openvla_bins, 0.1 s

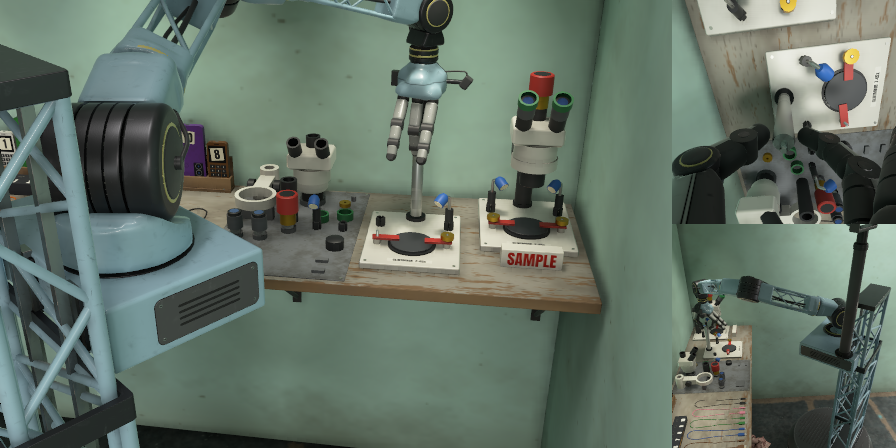R 178 -174 1601, 0 90 43, -31 41 -86, 30, tips 0 -28 175, 30 122 160, 0 26 178, -30 124 157. Base. Camera 717, -1 -90 -43

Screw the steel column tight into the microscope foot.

128 128 128 128 99 113 52 128 128 128 128 128 128 128 128 128 128 128 128 128 128 128
